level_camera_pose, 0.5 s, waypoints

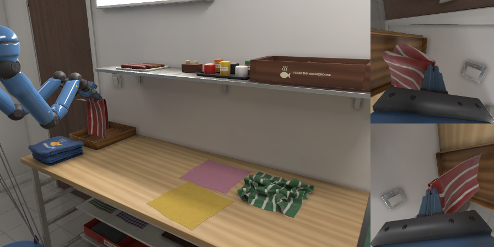R -564 416 1899, 37 65 67, -37 76 -54, 3. L -678 417 1981, 44 65 62, 42 -76 49, 3. Base. Camera 724, -1 30 95, 100 2 0
R359604725537565567463576446003 L331604745544565562542424549003 B500500500

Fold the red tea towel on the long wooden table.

R354596719538562568465578448002 L326596739545563563542422547000
